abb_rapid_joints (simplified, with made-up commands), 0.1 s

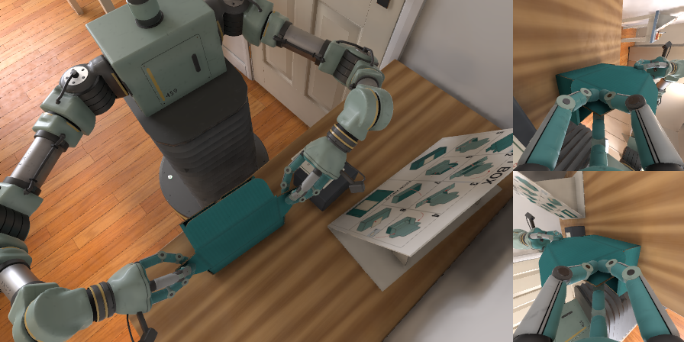R joints 90 57 -75 81 -72 91 -60, 545 -238 151, 8 81 -57, -50 -46 -73, 0, tips 0 -8 146, 7 2 146, -8 4 147. L joints 75 31 -48 92 -102 89 -29, 548 24 151, 6 -82 -57, 49 -47 73, 1, tips 0 9 146, 7 -2 146, -9 -5 147. Torso joints 205. Base. Camera 731 -140 804, -39 19 -90, 58 81 -7
T_ROB_R: MoveAbsJ [90.1,57.2,-74.7,80.9,-72.1,91.0,-60.5], v10, fine, tool0;
T_ROB_R: g_MoveTo 0.5;
T_ROB_R: Set_thumb [0.0,-8.0,145.9];
T_ROB_R: Set_index [6.8,2.4,145.9];
T_ROB_R: Set_middle [-8.4,4.5,147.0];
T_ROB_L: MoveAbsJ [74.7,31.0,-48.4,91.8,-102.4,89.3,-28.6], v10, fine, tool0;
T_ROB_L: g_MoveTo 1.3;
T_ROB_L: Set_thumb [0.0,8.9,145.5];
T_ROB_L: Set_index [6.8,-1.9,146.0];
T_ROB_L: Set_middle [-8.6,-4.9,146.9];
Set_torso [204.6];
Set_base [0.0,0.0,0.0];

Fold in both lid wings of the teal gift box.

T_ROB_R: MoveAbsJ [89.4,59.1,-73.9,84.9,-72.1,86.2,-54.4], v200, fine, tool0;
T_ROB_R: g_MoveTo 0.0;
T_ROB_R: Set_thumb [0.0,1.5,140.6];
T_ROB_R: Set_index [-5.2,0.3,139.9];
T_ROB_R: Set_middle [5.7,-7.3,137.0];
T_ROB_L: MoveAbsJ [73.9,31.9,-47.8,95.3,-104.9,87.2,-22.5], v150, fine, tool0;
T_ROB_L: g_MoveTo 0.0;
T_ROB_L: Set_thumb [0.0,4.0,142.9];
T_ROB_L: Set_index [-2.2,1.0,141.0];
T_ROB_L: Set_middle [2.0,1.0,141.0];
Set_base [0.1,0.1,0.0];
